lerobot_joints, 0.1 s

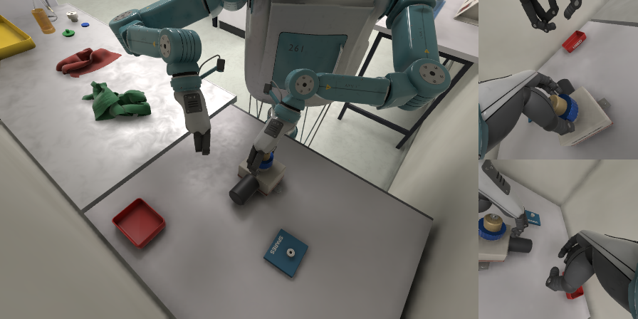R joints 45 68 -32 126 60 -74 32, 468 -293 171, 0 0 -100, 97 26 0, 14, tips 17 26 107, 17 67 107, 6 44 74. L joints 80 0 -88 93 40 -73 62, 451 -139 97, 0 0 -100, -82 57 0, 67, tips 12 -4 124, 24 -86 125, 6 -87 125. Torso joints 285. Base. Camera 855 -209 622, -61 1 -79, -2 100 3
{"right_j1.pos": 45.0, "right_j2.pos": 67.7, "right_j3.pos": -31.9, "right_j4.pos": 126.2, "right_j5.pos": 59.7, "right_j6.pos": -74.3, "right_j7.pos": 32.5, "right_grip.pos": 15, "right_thumb_x.pos": 17.0, "right_thumb_y.pos": 26.5, "right_thumb_z.pos": 106.8, "right_index_x.pos": 17.5, "right_index_y.pos": 67.4, "right_index_z.pos": 107.3, "right_middle_x.pos": 6.2, "right_middle_y.pos": 43.6, "right_middle_z.pos": 74.4, "left_j1.pos": 80.0, "left_j2.pos": 0.1, "left_j3.pos": -88.5, "left_j4.pos": 93.1, "left_j5.pos": 39.6, "left_j6.pos": -73.3, "left_j7.pos": 61.9, "left_grip.pos": 70, "left_thumb_x.pos": 12.5, "left_thumb_y.pos": -4.3, "left_thumb_z.pos": 124.3, "left_index_x.pos": 24.0, "left_index_y.pos": -85.7, "left_index_z.pos": 125.4, "left_middle_x.pos": 5.9, "left_middle_y.pos": -86.7, "left_middle_z.pos": 125.4, "t1.pos": 284.7, "forward.pos": 0.0, "left.pos": 0.0, "turn_left.pos": 0.0}

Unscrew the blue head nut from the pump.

{"right_j1.pos": 45.0, "right_j2.pos": 67.7, "right_j3.pos": -31.9, "right_j4.pos": 126.2, "right_j5.pos": 59.7, "right_j6.pos": -74.2, "right_j7.pos": 32.5, "right_grip.pos": 15, "right_thumb_x.pos": 16.8, "right_thumb_y.pos": 26.4, "right_thumb_z.pos": 106.8, "right_index_x.pos": 17.5, "right_index_y.pos": 67.4, "right_index_z.pos": 107.2, "right_middle_x.pos": 6.1, "right_middle_y.pos": 43.7, "right_middle_z.pos": 75.1, "left_j1.pos": 80.8, "left_j2.pos": 0.7, "left_j3.pos": -87.5, "left_j4.pos": 96.0, "left_j5.pos": 40.6, "left_j6.pos": -75.7, "left_j7.pos": 62.6, "left_grip.pos": 63, "left_thumb_x.pos": 15.5, "left_thumb_y.pos": -7.2, "left_thumb_z.pos": 124.6, "left_index_x.pos": 23.5, "left_index_y.pos": -78.6, "left_index_z.pos": 125.4, "left_middle_x.pos": 5.9, "left_middle_y.pos": -79.1, "left_middle_z.pos": 124.9, "t1.pos": 284.8, "forward.pos": 0.2, "left.pos": 0.2, "turn_left.pos": 0.0}
